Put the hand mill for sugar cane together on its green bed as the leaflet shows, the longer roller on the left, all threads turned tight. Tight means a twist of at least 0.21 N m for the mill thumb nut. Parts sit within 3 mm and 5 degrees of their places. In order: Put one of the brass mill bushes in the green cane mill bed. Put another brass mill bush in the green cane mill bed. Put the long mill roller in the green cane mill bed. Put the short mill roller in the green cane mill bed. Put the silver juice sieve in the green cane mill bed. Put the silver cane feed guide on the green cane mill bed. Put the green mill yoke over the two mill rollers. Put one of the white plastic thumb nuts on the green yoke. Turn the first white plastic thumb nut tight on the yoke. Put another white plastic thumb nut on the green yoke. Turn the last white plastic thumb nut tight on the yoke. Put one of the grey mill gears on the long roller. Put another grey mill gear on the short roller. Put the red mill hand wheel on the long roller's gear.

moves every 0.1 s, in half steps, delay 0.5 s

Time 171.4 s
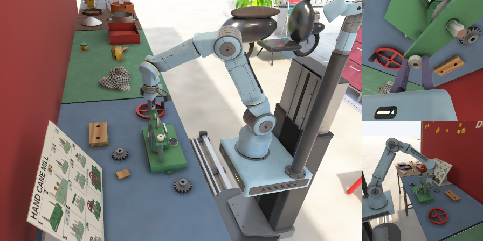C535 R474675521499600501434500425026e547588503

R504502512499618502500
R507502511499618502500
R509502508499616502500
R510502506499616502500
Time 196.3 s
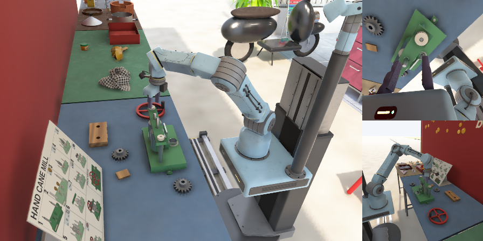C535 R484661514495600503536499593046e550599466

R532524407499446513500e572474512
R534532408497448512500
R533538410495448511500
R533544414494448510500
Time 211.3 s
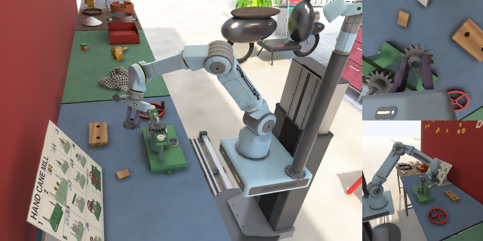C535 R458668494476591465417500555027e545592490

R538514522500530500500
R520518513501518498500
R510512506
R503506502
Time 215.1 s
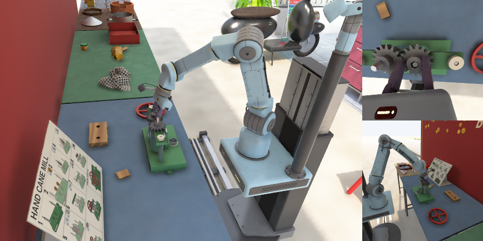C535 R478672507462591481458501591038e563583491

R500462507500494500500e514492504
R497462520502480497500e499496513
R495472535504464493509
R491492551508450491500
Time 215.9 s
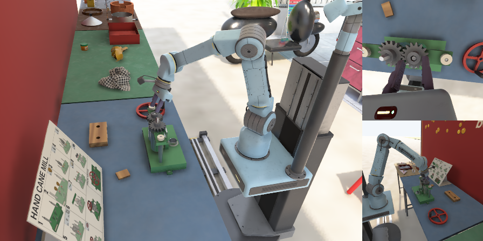C535 R478662512467592478445501583039e563582494

R486548586518416495500
R487554584517420496500
R485560585517420499500
R484564582517422503500
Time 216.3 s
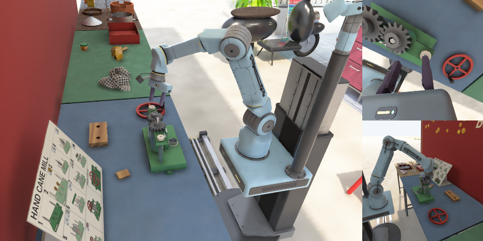C535 R475667528489596474408500540047e549587502

R485564580516422505500
R483564579515424507500
R483568577514428508500
R484570568512436510500
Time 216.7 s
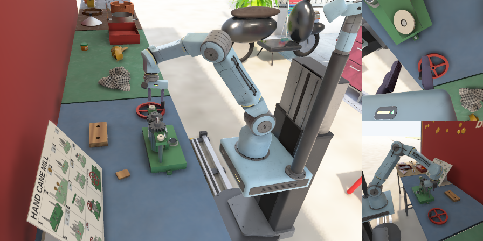C535 R473677545503598482401501487047e535595513

R487566551509450508500
R491558537507466507500
R494542520504480505500
R497526508502490504500
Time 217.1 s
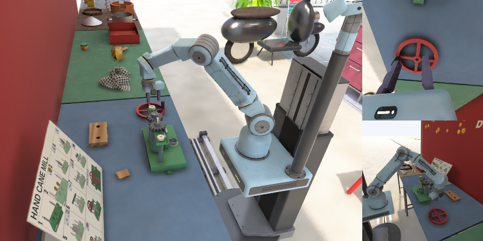C535 R469694564504600495427500432047e527603523

hold
R500502500
hold
hold
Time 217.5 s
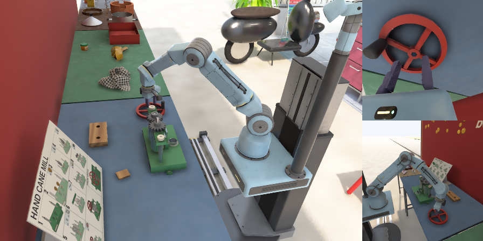C535 R467704570501600499444500417047e522608530

R498510499500502500500
R498518499500504500496
R498526499
R500530500
R500526500
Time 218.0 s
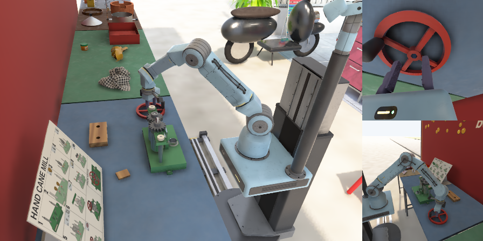C535 R467706571500600500445500416047e522609531

R502518501501500498495
R502508504
R502502504
hold
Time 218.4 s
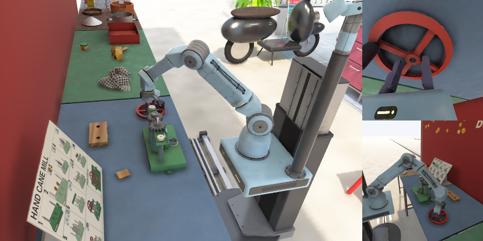C535 R467711571500600500444500417043e520611531

hold
R499500502500500500483
hold
hold
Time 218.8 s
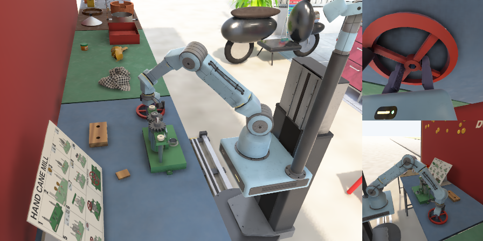C535 R467713571501600500444500417038e519612532

hold
hold
hold
R500492500
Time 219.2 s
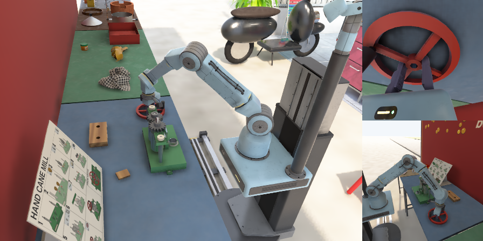C535 R467713571501600500444500417033e519612532

R499482497
R502462489500494500500
R506446480500490500500e524468477
R509428468500482500500
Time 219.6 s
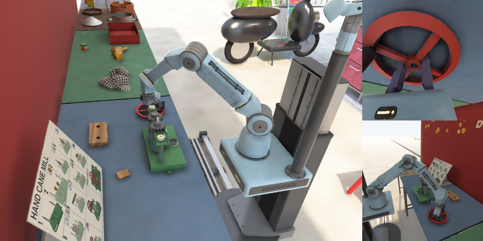C535 R467713571501600500444500417032e519612532

R510418457500476500500
R515412450500472500500
R515412446500472500500
R512412444500470500500
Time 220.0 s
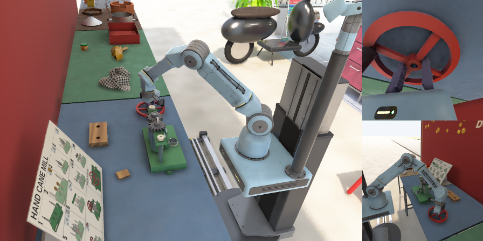C535 R468706569500600500447500415032e522608529

R512412444500470500500
R514416440500468500500
R517424435501464498500
R519438425501458498500
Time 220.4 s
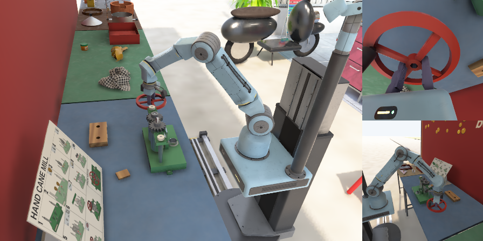C535 R471685557499600500467500406032e533597523

R520452416500454500500
R521464409500450500500
R523472403500448500500
R525476400500446500500
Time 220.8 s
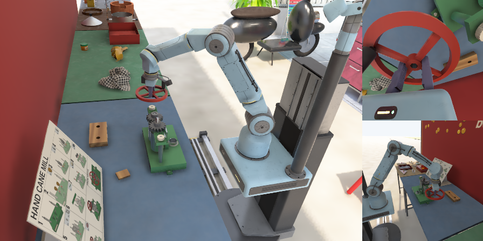C535 R474668544500600500493500400032e545589518

R525476400500444500500
R523480399500446500500
R523486399500446500500
R523492403500448500500
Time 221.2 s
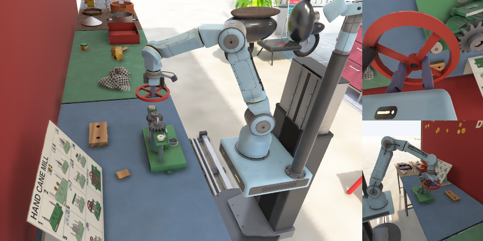C535 R478662527499600500525500403032e555583513

R521500409500450500500
R518506422498458499500
R514512440498468499500
R509512468500482500500
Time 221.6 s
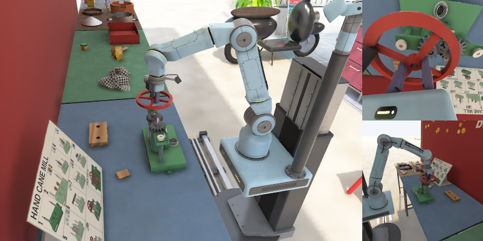C535 R484658505499600500562500422032e562581509

R504512486500492500500
R500506496
hold
hold
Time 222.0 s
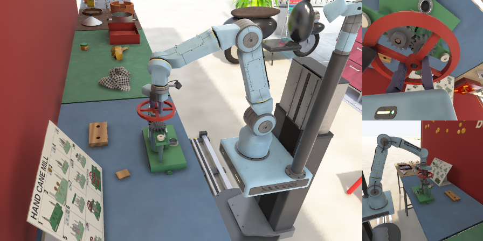C535 R488659488500600499584499445032e563580506

R499498502502500501500
hold
R500498500
hold
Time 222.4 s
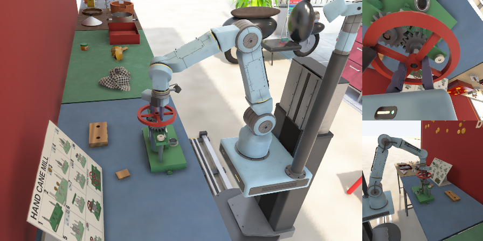C535 R488661486500600499586499448032e562581506

R502500501
hold
R502502501
R503504502
R502504501
R502504501
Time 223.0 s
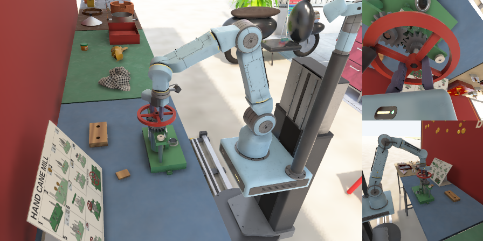C535 R488661486500600499586499448032e562581505

R500508500
R500510500
R500514500
R500518500
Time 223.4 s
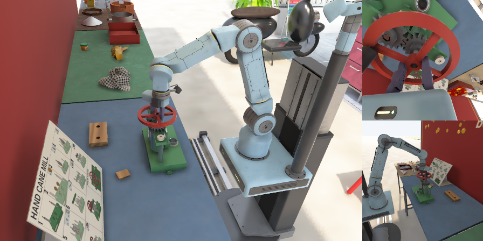C535 R489662487500600499586500448032e562581506

R500518500
R500512500
R500504500
hold
